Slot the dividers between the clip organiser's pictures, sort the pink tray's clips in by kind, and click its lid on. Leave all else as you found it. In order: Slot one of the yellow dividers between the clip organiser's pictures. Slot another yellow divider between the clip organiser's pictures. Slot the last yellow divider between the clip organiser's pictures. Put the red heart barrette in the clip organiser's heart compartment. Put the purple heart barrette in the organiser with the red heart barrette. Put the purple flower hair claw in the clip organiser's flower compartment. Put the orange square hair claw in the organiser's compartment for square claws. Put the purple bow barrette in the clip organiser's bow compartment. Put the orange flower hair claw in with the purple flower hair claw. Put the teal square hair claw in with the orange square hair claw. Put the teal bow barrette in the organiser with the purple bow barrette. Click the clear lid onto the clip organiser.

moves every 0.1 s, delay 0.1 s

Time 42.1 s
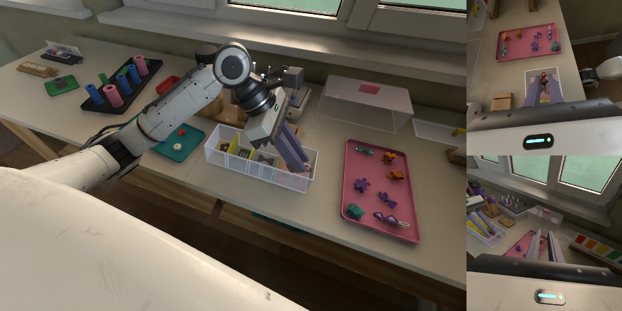C551 R603550293493543590600500508018e617532159 L539594316560576476464500407019e437581313 E525552

L500514500500500501506
hold
L500500500
hold
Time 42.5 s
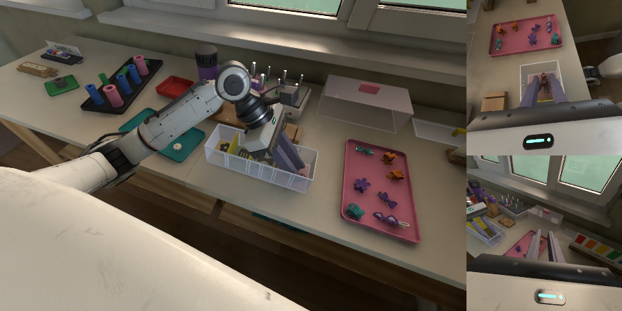C551 R603550293493543590600500508018e617532159 L539601316559577476463500407025e435584311 E525552

hold
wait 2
L500486500
L500472500
L500464500
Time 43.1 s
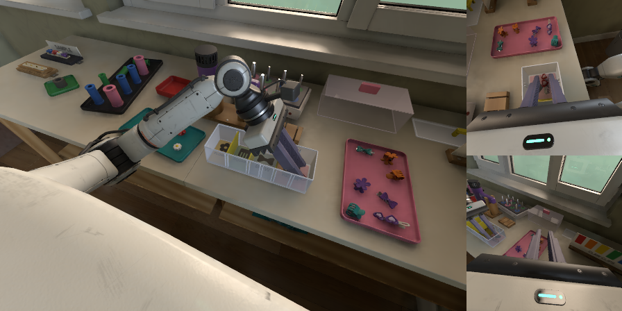C551 R603550293493543590600500508018e617532159 L539595316560577476464500407025e437581313 E525552

L502462499500500500506e510482514
L512467492500501498500e516485511
L525478484499502497500
L536491478498502496500
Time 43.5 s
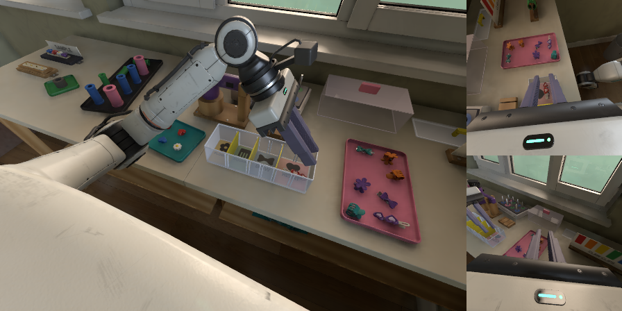C551 R603550293493543590600500508018e617532159 L543582314561576476463500407031e441576317 E525552

L542501474498502496500
L543505472498502496500
L543506472499502496500
L543506472499503497500
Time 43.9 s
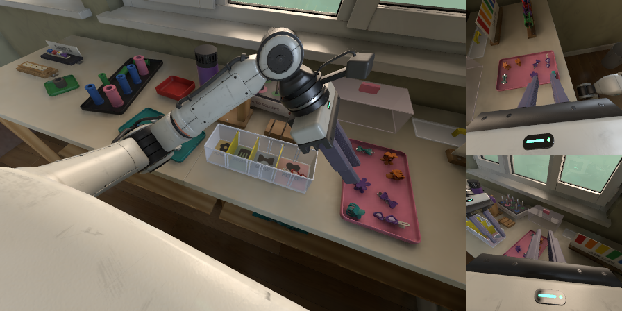C551 R603550293493543590600500508018e617532159 L563582301564571471459500409031e459577314 E525552

L543506472499503498500
L542507473500502498500
L537509476500502499500
L524512485500501499500
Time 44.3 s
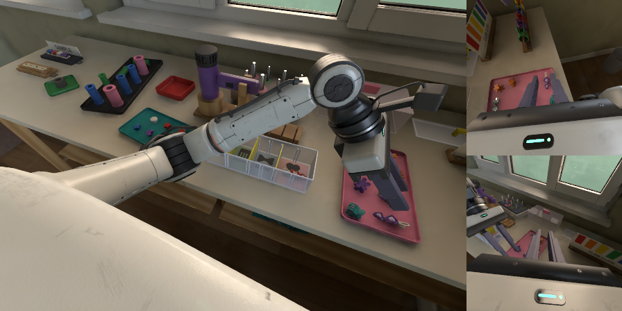C551 R603550293493543590600500508018e617532159 L579585290564570468456500410031e470577310 E525552

L511514494
L503512499
L501507500
L499504501
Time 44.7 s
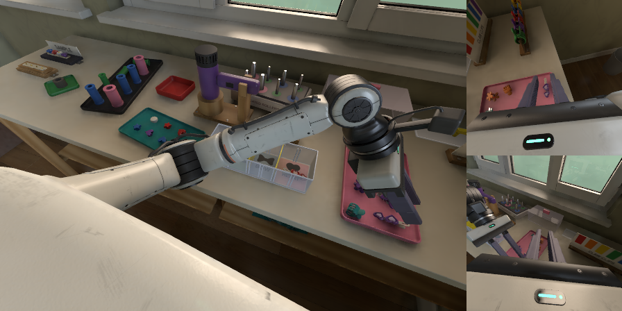C551 R603550293493543590600500508018e617532159 L584590287564569468455500411031e475579307 E525552

hold
hold
hold
L500512500500501500500
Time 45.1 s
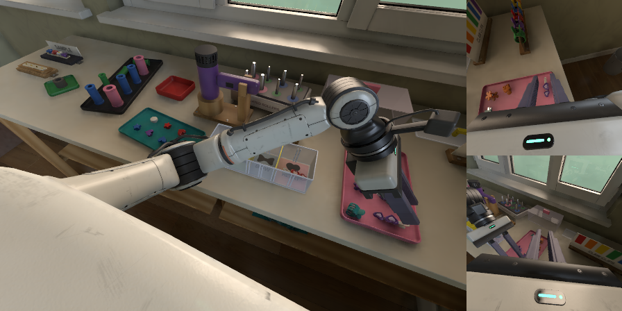C551 R603550293493543590600500508018e617532159 L584591287564569468455500411031e474579307 E525552

L500523500500502500500
L500526500500502500500
L500522500e495506498
L500513500
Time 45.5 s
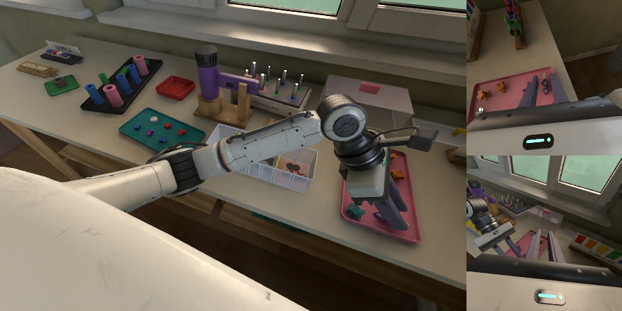C551 R603550293493543590600500508018e617532159 L584600287564569466453500412031e472582305 E525552

hold
hold
L500500500500500500482
hold
hold
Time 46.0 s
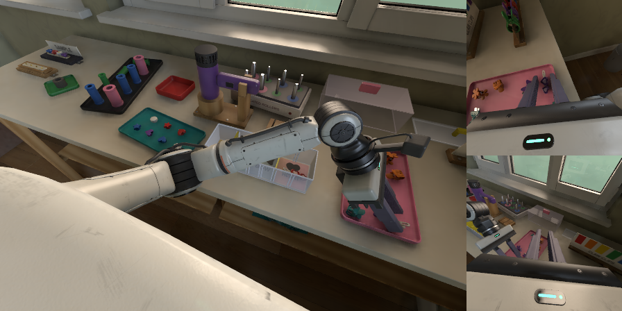C551 R603550293493543590600500508018e617532159 L584602287564569466453500412031e471583305 E525552

hold
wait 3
L501499500500500500490
hold
L500500500
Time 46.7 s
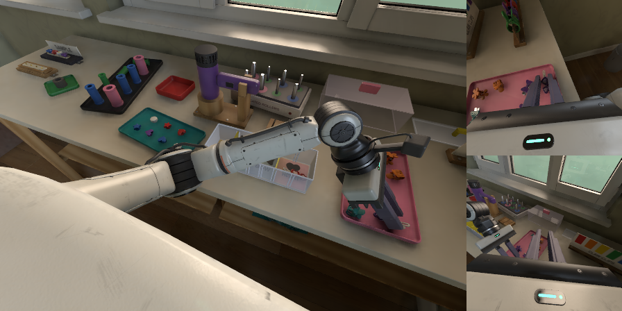C551 R603550293493543590600500508018e617532159 L584602287564569466453500412019e471583305 E525552

hold
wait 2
L500486500
L499472500
L497463502
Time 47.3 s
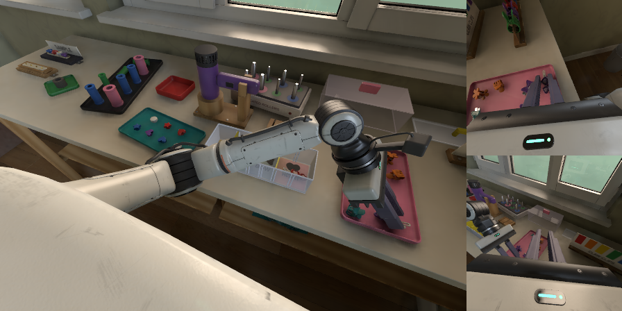C551 R603550293493543590600500508018e617532159 L584599287564569466453500412019e472582305 E525552

L492462506
L479470513500499500500
L467481522500497501500
L459491528500497502500
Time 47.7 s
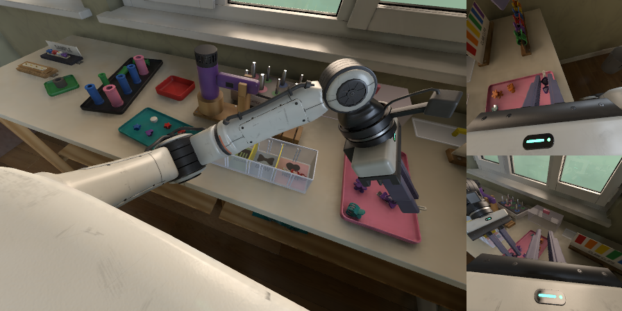C551 R603550293493542590600500508018e617532159 L579584290564570467454501411019e472577310 E525552

L456497529501497503500e465498514
L455500530502497505500
L455501530503497506500
L456502529503497507500
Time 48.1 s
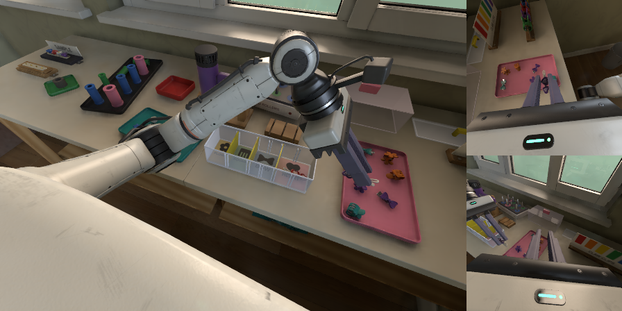C551 R603550293493542590600500508018e617532159 L560582303563573472459500409019e457576315 E525552

L458502527503497508500
L467501522503498507500
L478501515502499506500
L487501509501499504500
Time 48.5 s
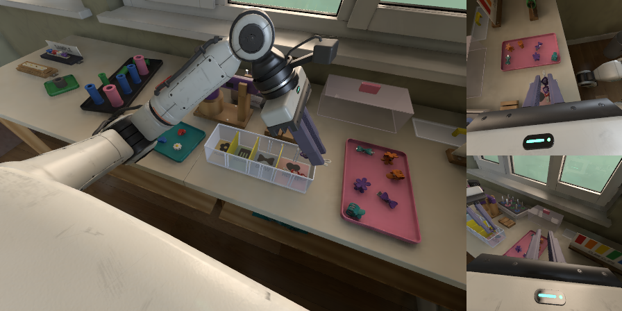C551 R603550293493542590600500508018e617532159 L542582315556580478463501407019e445572319 E525552

L493501505
L497500502
hold
L500500500
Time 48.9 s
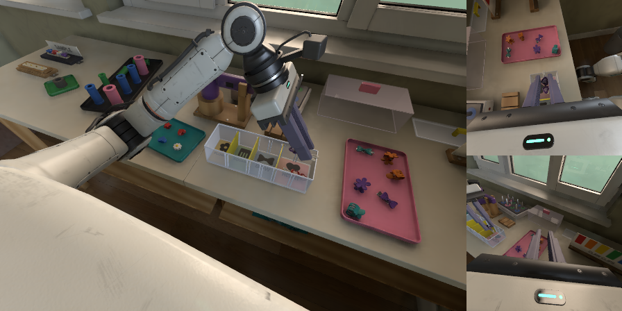C551 R603550293493543590600500508018e617532159 L539582317554582479464500407019e443572320 E525552

hold
L500502500
L500511500
L501522500
L501528500
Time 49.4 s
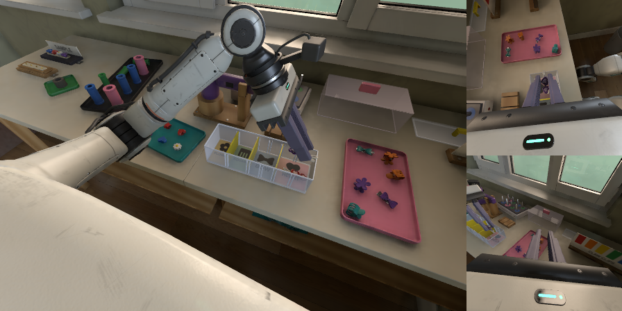C551 R603550293493543590600500508018e617532159 L539584317554582479464500407019e443573319 E525552

L500530500
L500528500
L500523500500500500510
L499513500500500501506
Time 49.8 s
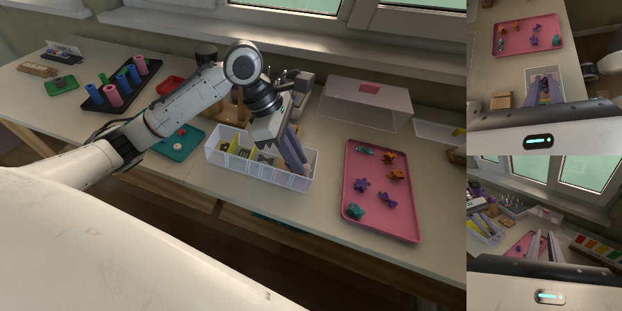C551 R603550293493543590600500508018e617532159 L539597317554582479464500407019e440579315 E525552

hold
hold
hold
hold
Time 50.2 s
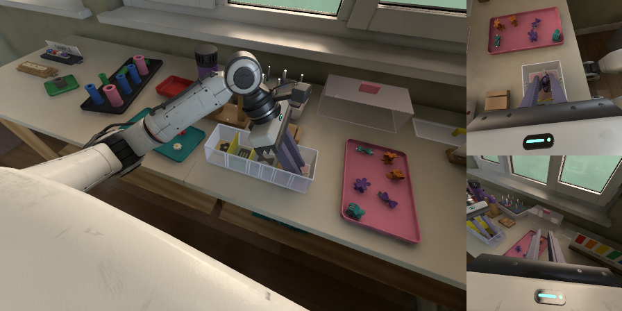C551 R603550293493543590600500508018e617532159 L539600317553582479464500407025e439580314 E525552

hold
hold
L501488500
L501475500
L500466500
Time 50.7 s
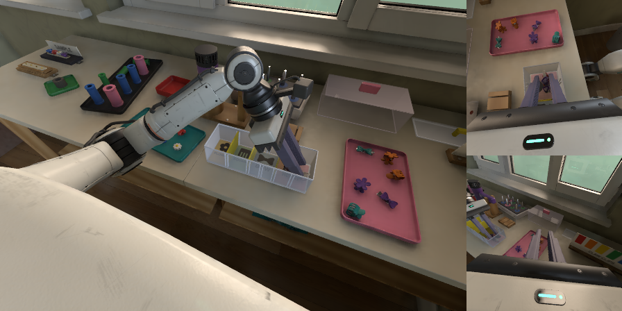C551 R603550293493543590600500508018e617532159 L539597317553582479464500407025e439579315 E525552

L501463499500500499519
L512468497499502497500
L525477493498504495500
L537491490497505493500
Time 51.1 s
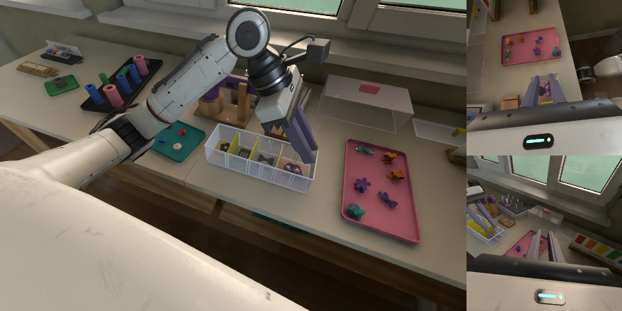C551 R603550293493543590600500508018e617532159 L543582316555580477462500408031e445573319 E525552

L545502488496506492500
L548507487496507492500
L547508488497507493500
L543510489499506495500
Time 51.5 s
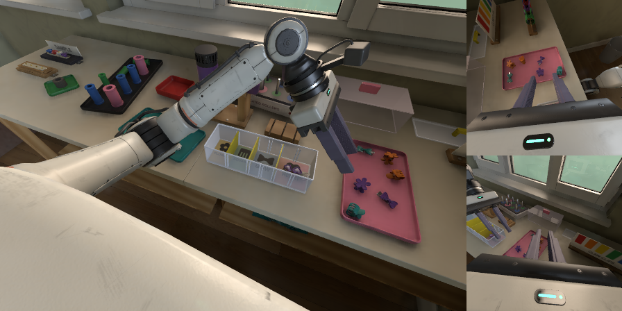C551 R603550293493543590600500508018e617532159 L562583311561572467453499412044e458574317 E525552

L538512490499505497500
L524514494500503498500
L509514498500501499500
L502510500
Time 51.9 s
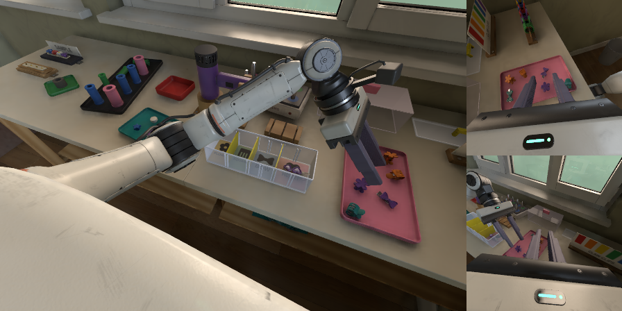C551 R603550293493543590600500508018e617532159 L575588307561570462447500415044e469573313 E525552

L500507501
hold
hold
L500500500
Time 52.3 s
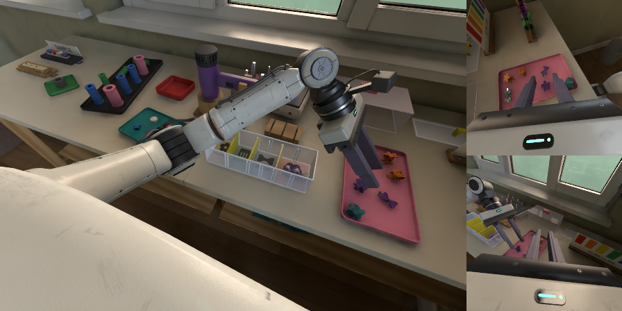C551 R603550293493543590600500508018e617532159 L575591307561569462447500415044e469575312 E525552

hold
L500502500
L501510500
L501519500
L501521500
L500518500e495505498
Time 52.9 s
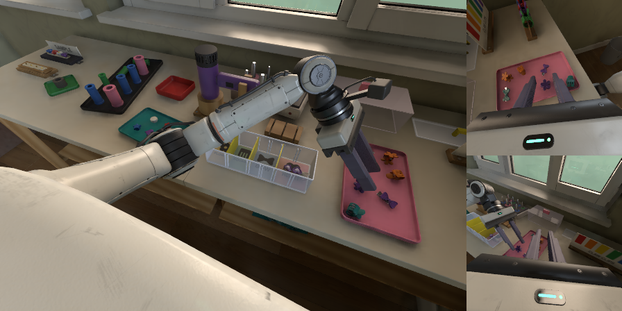C551 R603550293493543590600500508018e617532159 L576595307561569462447500415044e469577311 E525552

L500510500
hold
L500501500
L500501500500500500479
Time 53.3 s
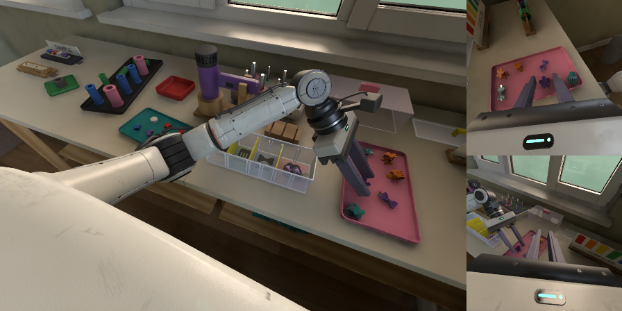C551 R603550293493543590600500508018e617532159 L576600307561569462447500415044e468578311 E525552

L500500500
hold
hold
hold
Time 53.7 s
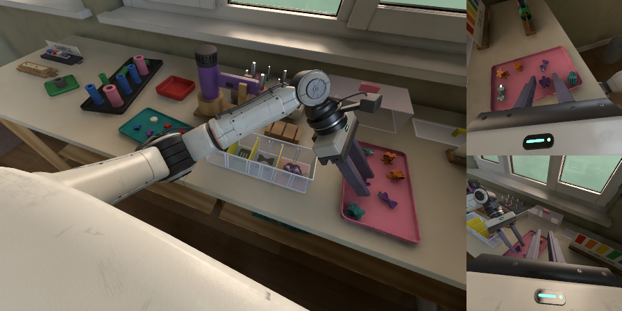C551 R603550293493543590600500508018e617532159 L576600307561569462447500415036e467578311 E525552

L500500500500500500492
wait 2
L500487500
L499474500
L496465501
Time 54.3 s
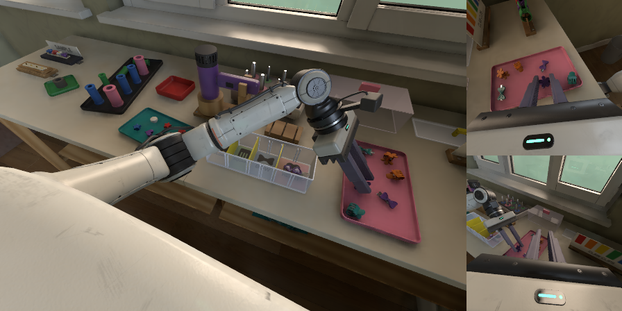C551 R603550293493543590600500508018e617532159 L576596307561569462447500415028e468576312 E525552

L491463503
L478470508500499500500
L465480513500497500500
L456491516500497501500
